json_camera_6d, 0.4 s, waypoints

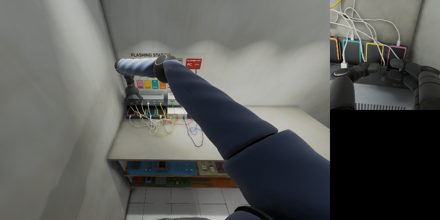R -276 -61 1009, 0 76 65, -100 3 -4, 21, tips 0 -22 159, 15 21 160, -15 21 160. Base. Camera 757, 0 -76 -65
{"arm": {"position": [-0.276, -0.061, 1.009], "rotation": [0.052, 0.646, -0.762, -0.999, 0.030, -0.042], "gripper": 0.021, "thumb": [0.000, -0.022, 0.159], "index": [0.015, 0.021, 0.160], "middle": [-0.015, 0.021, 0.160]}, "base": [0.000, 0.000, 0.000]}

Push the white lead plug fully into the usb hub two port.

{"arm": {"position": [-0.275, -0.054, 1.025], "rotation": [0.052, 0.645, -0.762, -0.999, 0.030, -0.042], "gripper": 0.021, "thumb": [0.000, -0.022, 0.158], "index": [0.015, 0.022, 0.161], "middle": [-0.015, 0.021, 0.160]}, "base": [0.000, 0.000, 0.000]}
